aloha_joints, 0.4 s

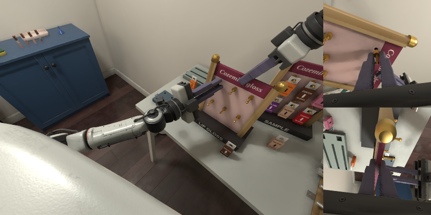R joints 96 21 -83 68 102 -78 -25, 592 -26 271, 13 40 -91, -95 30 0, 9. L joints 19 32 -45 109 -50 -17 22, 580 46 229, 85 -51 13, 15 47 87, 13. Torso joints 391. Base. Head 28 49. Camera 139 37 557, 58 31 -75, 47 -88 0
[0.338, 0.556, -0.780, 1.909, -0.866, -0.305, 0.393, 0.10, 1.676, 0.367, -1.449, 1.185, 1.787, -1.359, -0.438, 0.07, 0.391, 0.000, 0.000, 0.000, 0.488, 0.854]

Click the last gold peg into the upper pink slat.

[0.391, 0.519, -0.793, 1.839, -0.850, -0.289, 0.385, 0.00, 1.676, 0.367, -1.449, 1.183, 1.788, -1.359, -0.440, 0.00, 0.391, 0.000, 0.000, 0.000, 0.488, 0.854]
